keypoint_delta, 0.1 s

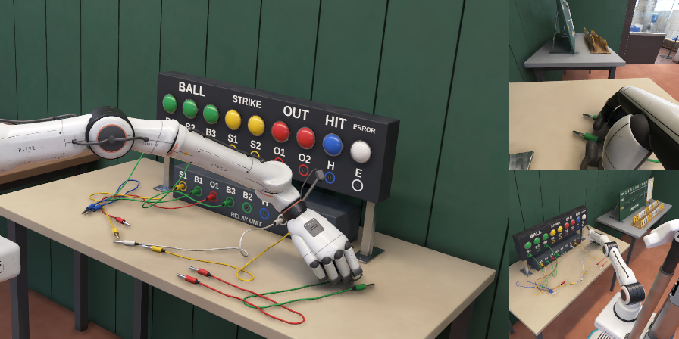R 277 742 1529, 45 86 24, 46 0 -89, 11, tips 25 43 155, 25 90 157, 9 62 105, -14 57 94, -31 56 85. Base. Camera 755, 2 30 95, 100 -7 0

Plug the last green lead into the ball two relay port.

R500510498498499504502499496t500500500i500500500m500500500r500500500l500500500 B500500500
